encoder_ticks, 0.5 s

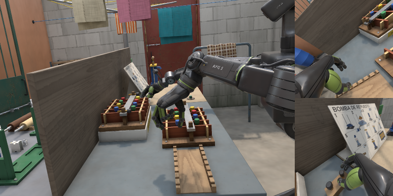R joints 91 44 -108 52 73 -24 92, 750 -397 63, 54 45 -71, 65 -76 1, 30, tips 15 25 125, 24 69 126, 6 69 126, -10 40 66, -21 39 59. L joints 118 71 -103 123 72 -79 64, 449 299 152, -1 0 -100, -98 -18 1, 44, tips 15 -17 125, 24 -77 126, 6 -76 125, -10 -40 66, -21 -40 59. Torso joints 280. Base. Camera 304 1047 436, 27 -93 -24, -96 -26 -9
3080,2550,821,2643,2879,1772,3097,30,15,25,125,24,69,126,6,69,126,-10,40,66,-21,39,59,3387,2857,879,3452,2870,1146,2776,44,15,-17,125,24,-77,126,6,-76,125,-10,-40,66,-21,-40,59,280,0,0,2048

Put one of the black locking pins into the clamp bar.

3079,2549,822,2640,2881,1773,3095,12,15,35,125,24,60,126,6,59,126,-10,40,67,-21,39,59,3387,2857,878,3452,2870,1146,2776,44,15,-17,125,24,-77,126,6,-76,125,-10,-40,66,-21,-40,59,280,0,0,2048
